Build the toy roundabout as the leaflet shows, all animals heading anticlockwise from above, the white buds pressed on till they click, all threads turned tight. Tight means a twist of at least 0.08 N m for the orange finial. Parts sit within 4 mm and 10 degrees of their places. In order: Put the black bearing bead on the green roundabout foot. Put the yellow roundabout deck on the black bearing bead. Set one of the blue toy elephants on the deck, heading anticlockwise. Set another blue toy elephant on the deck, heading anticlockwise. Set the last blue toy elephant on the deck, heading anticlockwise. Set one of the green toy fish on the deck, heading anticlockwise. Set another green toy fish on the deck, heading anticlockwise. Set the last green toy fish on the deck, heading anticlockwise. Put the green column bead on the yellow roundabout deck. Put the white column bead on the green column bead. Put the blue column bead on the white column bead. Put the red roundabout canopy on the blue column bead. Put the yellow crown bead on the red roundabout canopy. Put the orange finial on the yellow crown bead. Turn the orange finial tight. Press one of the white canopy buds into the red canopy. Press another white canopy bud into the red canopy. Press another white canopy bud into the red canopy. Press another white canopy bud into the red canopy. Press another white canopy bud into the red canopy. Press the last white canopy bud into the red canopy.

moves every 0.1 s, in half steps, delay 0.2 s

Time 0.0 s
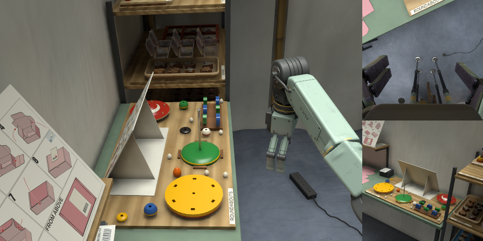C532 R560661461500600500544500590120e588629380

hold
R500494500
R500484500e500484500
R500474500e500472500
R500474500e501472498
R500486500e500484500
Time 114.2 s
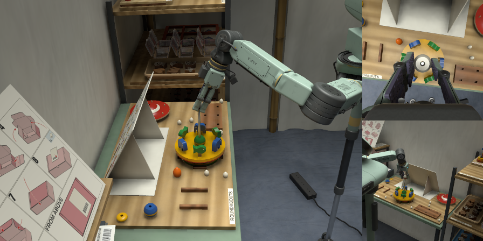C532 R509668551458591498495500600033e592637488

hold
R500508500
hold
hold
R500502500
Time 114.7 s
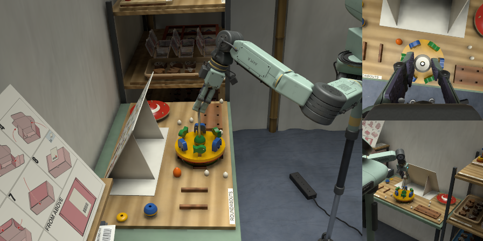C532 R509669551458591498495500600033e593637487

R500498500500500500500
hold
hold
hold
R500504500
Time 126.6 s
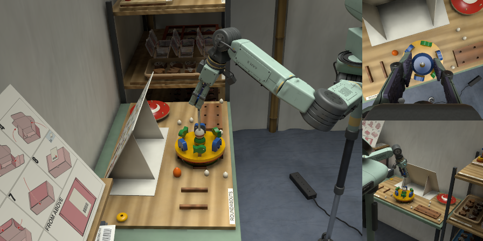C532 R508664551462591515537500593042e593641486

R500512500
R500512500
R500514500
R500512500
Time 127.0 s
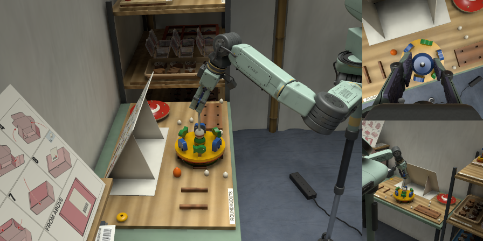C532 R508667551462591515537500593042e594643485

R500508500
hold
hold
hold
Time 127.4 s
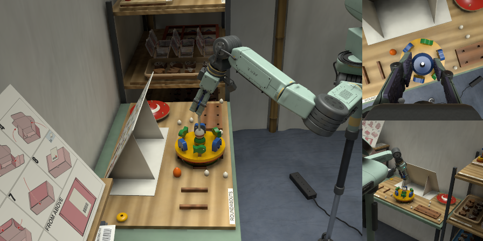C532 R508670551462591515537500593042e594645484

R500516500
R500536500
R500554500
R500562500
R500562500
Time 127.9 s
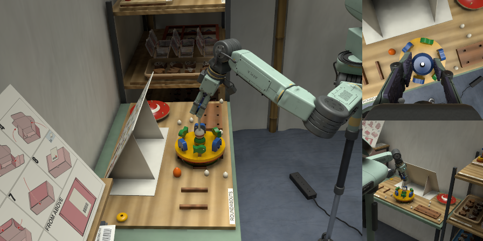C532 R508673551462591515537500593042e594647484

R502556501
R500538500
R500524500
R500512500
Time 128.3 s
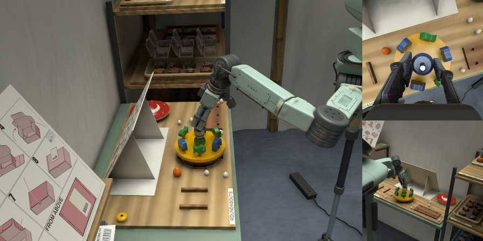C532 R508687551462591515537500593042e595653482

hold
R500500500
hold
R500500500500500500512
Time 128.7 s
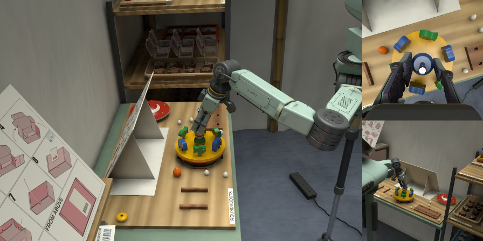C532 R509690551462591515537500593042e596655481

hold
hold
hold
hold
hold
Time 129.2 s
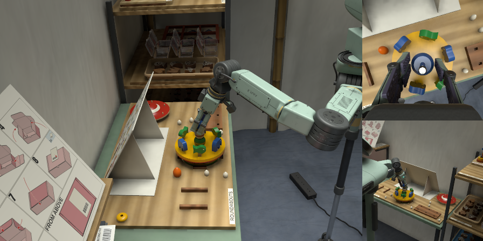C532 R509690551462591515537500593053e596655481

R501496498
R508480497
R516462495500498500500
R527446496503494499500
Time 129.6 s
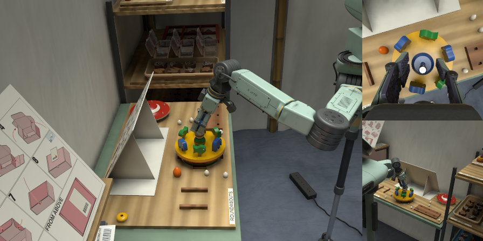C532 R509689551462591515537500593054e596655481

R536436500506486496500
R545426513514470494500
R547422530520456492500
R518440558520458492500
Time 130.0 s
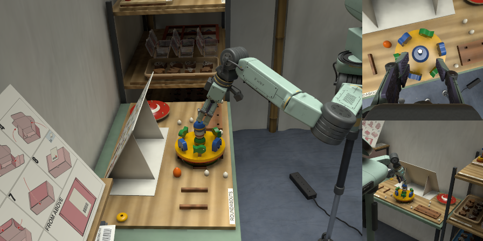C532 R515677551462591515528496596054e599649480

R482460585517466493500
R455482594512474495500
R446494594512476495500e426478568
R442496594515474496500e428486571
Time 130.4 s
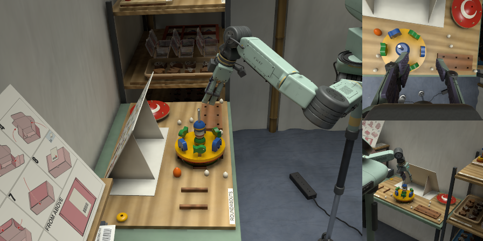C532 R516665565462591516500482598054e594639486

R438500592516470495500e434490574
R439502590516468495500e439492577
R437506594518466496500e441496582
R436516587519462494500e447506579
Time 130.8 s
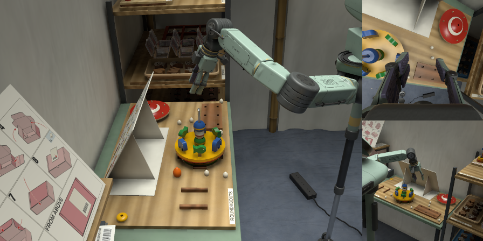C532 R503664585463591518478473594054e578635501

R439530581520460492500
R440552575519464494500
R447570561518470496500
R456586547515472496500
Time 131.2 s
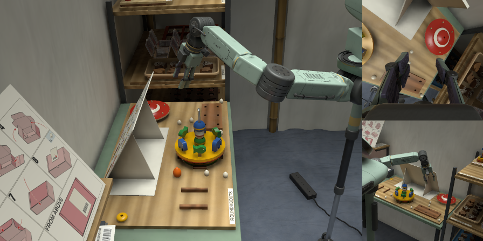C532 R490669604463591520451463579054e566636519

R461598537515474496500
R468604529513478496500
R471604521513480497500
R475592519511482496500
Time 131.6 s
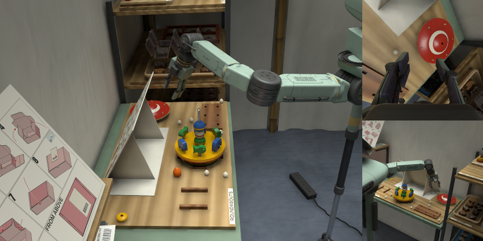C532 R481688614463590523435457563054e559644529

R479576514508484497500
R487552509505490498500
R493528505504494500500
R497512501
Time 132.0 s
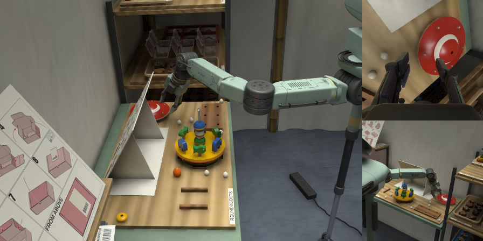C532 R476706618462590524426455551054e557655533

hold
hold
hold
R500500500500500500479
hold
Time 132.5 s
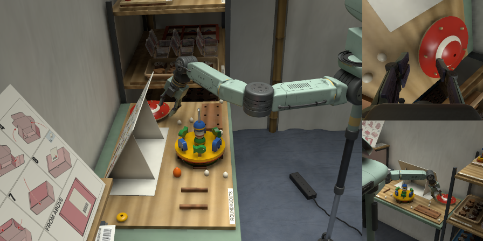C532 R475708618462589525425455548054e556657534

hold
hold
hold
hold
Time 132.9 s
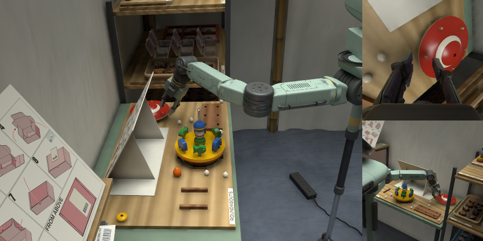C532 R475708618462589525425455548035e556657534

R497508501500502500500
R490520506
R487528509500502500500
R491528509
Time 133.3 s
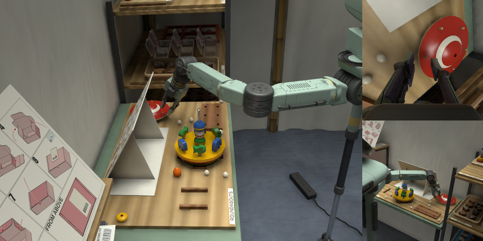C532 R475709619462589525426455549033e556658534

R493522505
R493518505
R494514504
hold
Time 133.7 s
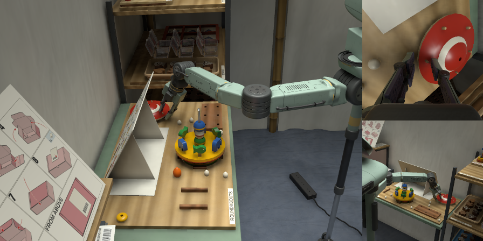C532 R472715620462589525426455550033e555661537

hold
hold
R500500500500502500479
hold
hold
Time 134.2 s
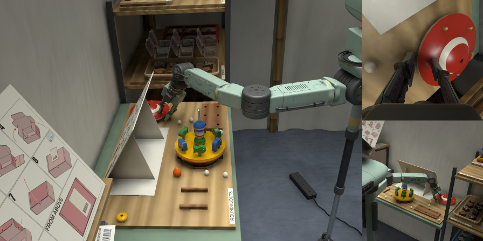C532 R472716621462589525426455550033e555662537

hold
hold
hold
R500492500
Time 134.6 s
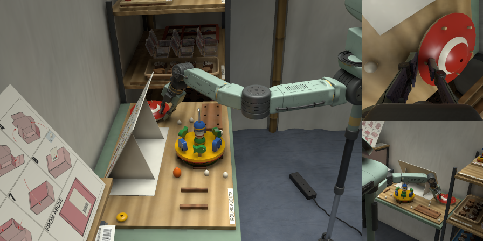C532 R472716621462589525426455550022e555662537

R500476500
R505460498500498500500
R514452494500494500500
R531448487500490500500
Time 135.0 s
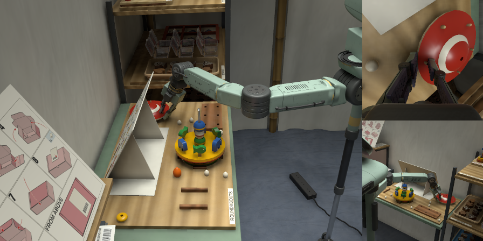C532 R472715620463589525426455550021e555661538

R555442476501484498500
R572438469499478497500
R577438467500476496500e523458449
R580436466500476496500e523460454
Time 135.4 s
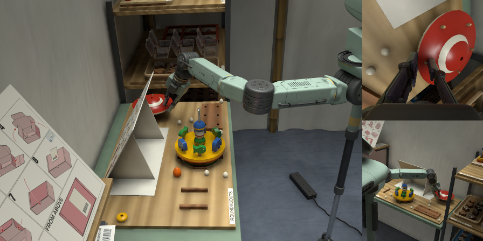C532 R479703618462590522422456544021e557653532

R581438464499476497500
R582436465499474497500
R582436465499474497500
R580438466499476497500
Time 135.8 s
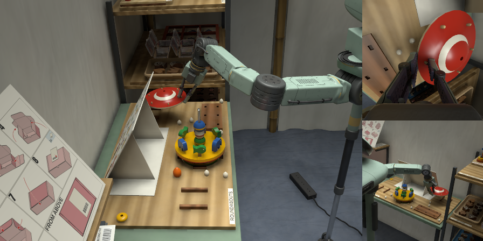C532 R496690610460591514414458529021e562644522

R578440465499476497500
R580438466498474499500
R580436466498474499500
R578438461500474500500
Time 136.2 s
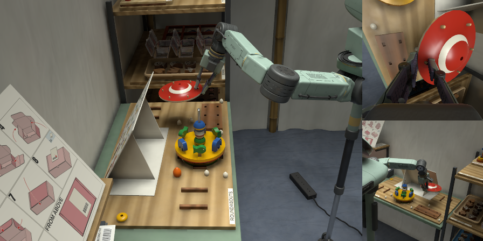C532 R514677603460592506409460513021e569633515

R575440453499472502500
R558452437499468502500
R537468418498464504500
R508490403498464504500e547496452
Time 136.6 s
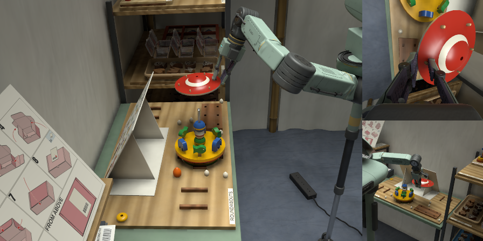C532 R531663594459591497409459494021e578622509

R481510401498466504500e538514452
R463522408498472504500
R463524423498478504500
R470518444498484504500
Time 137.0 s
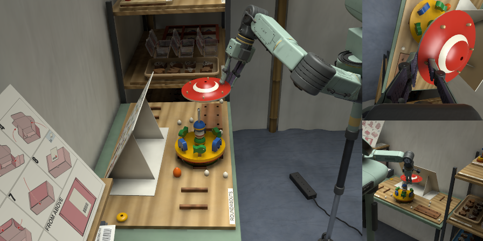C532 R534661575459590486414457471021e588621499

R479510465498490504500
R490504484498496504500
hold
hold
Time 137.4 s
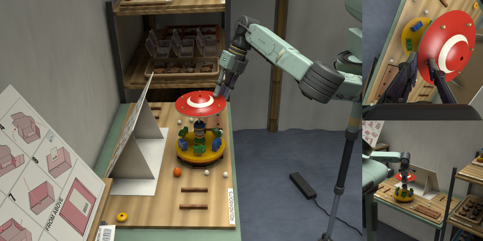C532 R528665562460590480419456461021e592624494

hold
R498502499499502502500
R496504498499504502500
R496504498499504502500
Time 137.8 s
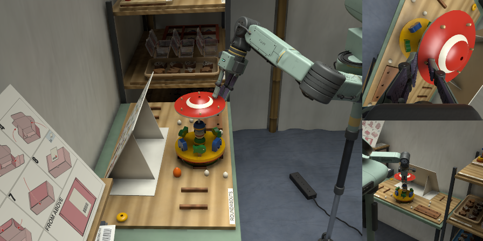C532 R527665561460589480420455461021e592624494

R496504498497504501500
R498506499
R500510500
R502512501
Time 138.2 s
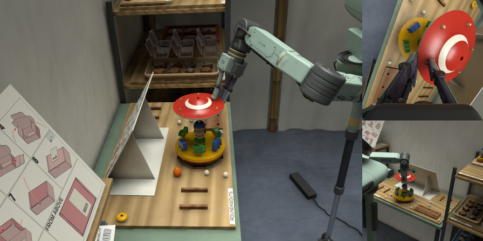C532 R526667561459589480419455464021e592625493

R500512500
R500512500
R500512500
R500508500
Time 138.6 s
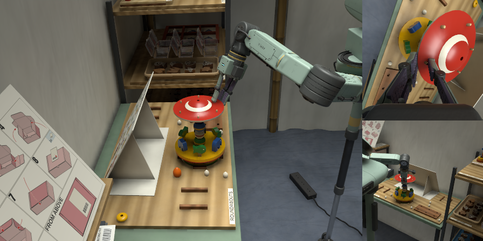C532 R526669561459589480419454464021e592626493

hold
hold
hold
R500492500502500496500
R500486500
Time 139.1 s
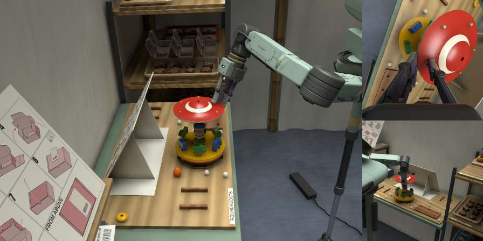C532 R526671561458589480419454464021e592626493

R500490500501500498500
hold
R500500500
R500504500
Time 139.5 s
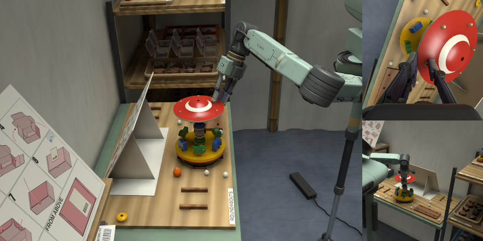C532 R526669561461590481418456463021e592626493

R500508500
R500508500
hold
R500504500
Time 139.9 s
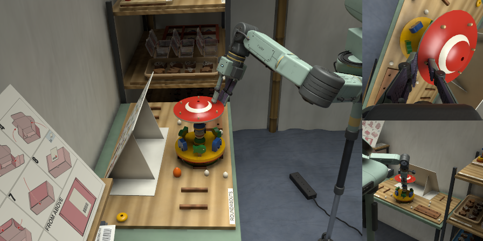C532 R526670561461590481418456463021e592627493

hold
hold
R500494500502500496500
R500488500
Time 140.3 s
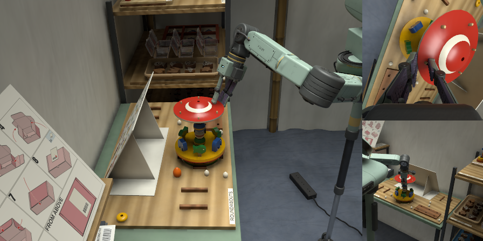C532 R526671561460589481418455464021e592627493

R498488499
R500494500
R500500500
R500506500
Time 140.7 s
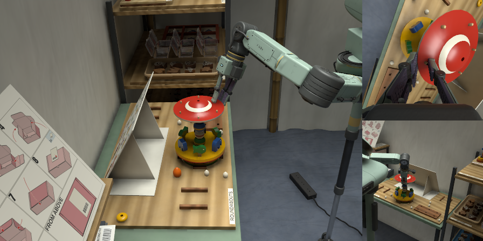C532 R526669561462591482417458463021e592626493

R500508500
R500508500
hold
hold
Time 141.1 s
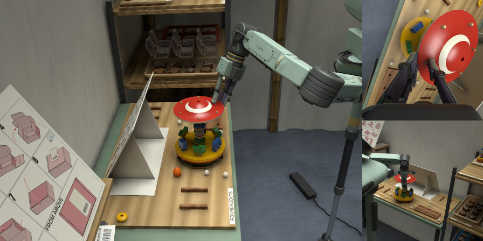C532 R526670561461590482417457463021e592627493

hold
R500494500
R500488500502502496500
R500488500
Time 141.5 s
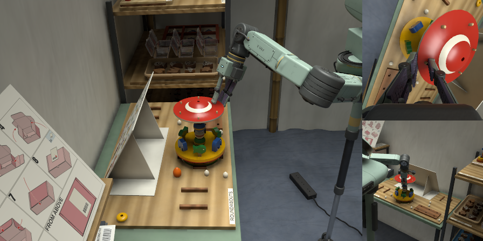C532 R526671561461590481418456463021e592627493

hold
R500502500
R500506500
R500508500
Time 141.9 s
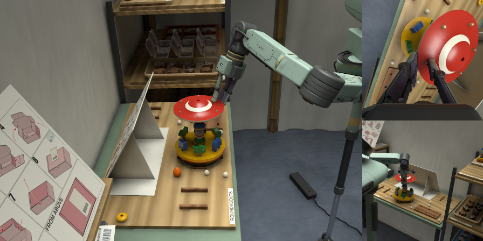C532 R526669561462591482417458464021e592627493

R500508500
hold
hold
hold
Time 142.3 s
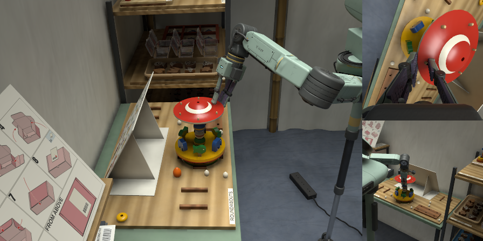C532 R526671561462591482417458464021e592627492

R502510501
R502522501
R500528500
R500528500
R501530498
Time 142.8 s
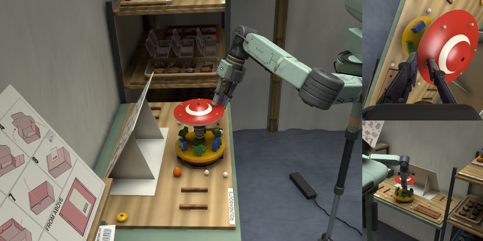C532 R526674561462591482417458464021e591628492

R500528500
R500524500
R500518500499500502500
R500508500
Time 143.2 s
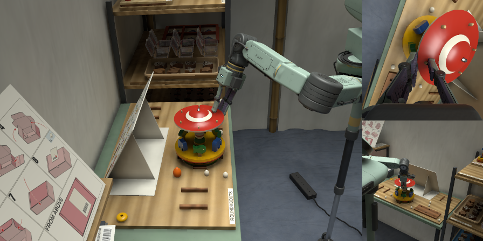C532 R526680561462591482417458464021e591631491

hold
hold
R500500500500500500510
hold
